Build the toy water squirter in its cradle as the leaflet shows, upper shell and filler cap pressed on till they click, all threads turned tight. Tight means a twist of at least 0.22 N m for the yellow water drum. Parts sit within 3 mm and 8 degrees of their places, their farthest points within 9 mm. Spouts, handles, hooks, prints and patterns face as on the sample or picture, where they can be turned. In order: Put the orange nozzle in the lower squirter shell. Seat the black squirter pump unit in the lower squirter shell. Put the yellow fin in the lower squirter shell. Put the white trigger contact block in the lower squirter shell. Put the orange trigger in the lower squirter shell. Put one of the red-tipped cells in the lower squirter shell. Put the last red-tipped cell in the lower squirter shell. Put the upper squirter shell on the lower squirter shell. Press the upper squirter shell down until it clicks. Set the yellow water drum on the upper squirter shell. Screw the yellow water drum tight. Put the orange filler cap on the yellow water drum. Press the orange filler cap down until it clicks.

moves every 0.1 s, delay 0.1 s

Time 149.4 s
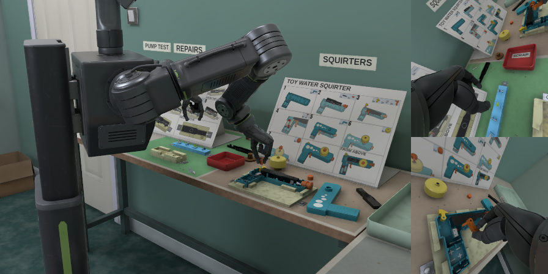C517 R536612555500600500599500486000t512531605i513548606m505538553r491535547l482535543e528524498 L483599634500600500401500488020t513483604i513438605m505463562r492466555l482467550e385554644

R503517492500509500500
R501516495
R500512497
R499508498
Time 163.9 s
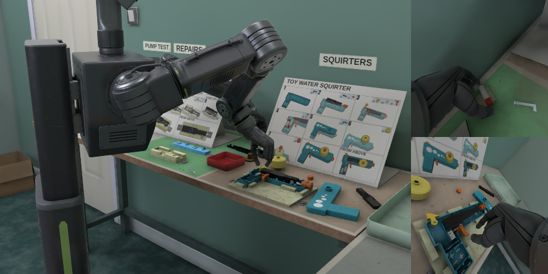C517 R537613553500600500594500467006t513526604i513553605m506536562r491534555l482533550e526523502 L548627671501600500423501436038t513495604i513426605m505463562r492466555l482467550e461554639

L499501499
hold
hold
hold
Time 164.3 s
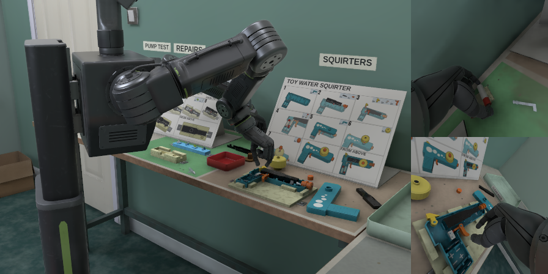C517 R537614553500600500594500467006t513526604i513553605m506536562r491534555l482533550e526523502 L548628671501600500423501436038t513495604i513426605m505463562r492466555l482467550e462555638

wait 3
Lt500494500i500506500
Li500511500
Lt500494500i500505500
Lt500495500i500505500
Li500503500
Lt500492500i500508499m500500498r500499498l500500499
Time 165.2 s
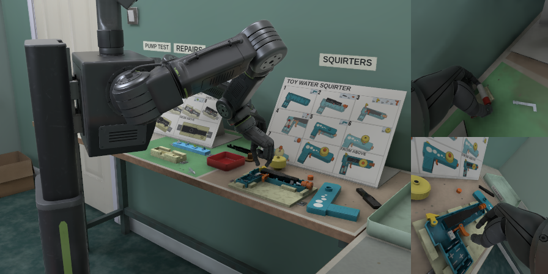C517 R537614553500600500594500467006t513526604i513553605m506536562r491534555l482533550e526523502 L548628671501600500423501436030t512491604i513432605m505463562r492466555l482467550e462555638

Lt501488499i501512498m500500497r500500497l500500498
hold
Lt501486498i501513498m500500497r500500498l501500498
Lm500500497r500500498l501500498
Lr500500498
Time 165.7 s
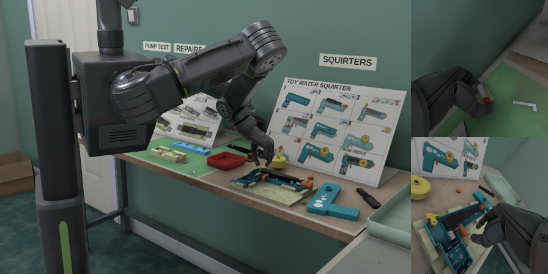C517 R537614553500600500594500467006t513526604i513553605m506536562r491534555l482533550e526523502 L548628671501600500423501436029t513490604i513434605m505463559r492466552l482467547e462555638

Lt501487499m500500497r500500498l500500498
hold
Lm500500498r500500498l500500498
R500496496 Lm500500498r500500498
R500491493500499500500
